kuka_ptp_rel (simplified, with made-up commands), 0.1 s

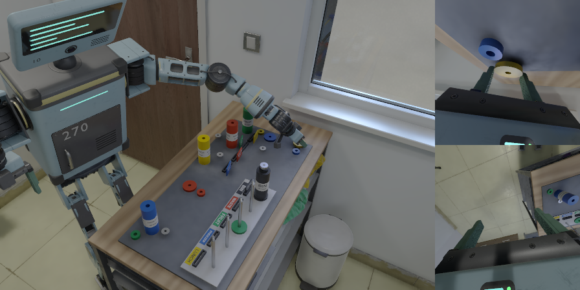R joints 125 68 -80 117 -72 108 -137, 375 -333 358, 9 1 -100, -17 99 0, 110. L joints 94 55 -118 43 67 -48 86, 523 747 32, 17 62 -76, -97 26 0, 55. Torso joints 489. Base. Camera 1141 -373 1025, -55 54 -64, 70 72 0

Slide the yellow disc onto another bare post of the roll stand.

L: PTP_REL {A1 2.72, A2 2.15, A3 0.46, A4 3.23, A5 -1.34, A6 -1.46, A7 -1.52}
L: GRIP(45.0)
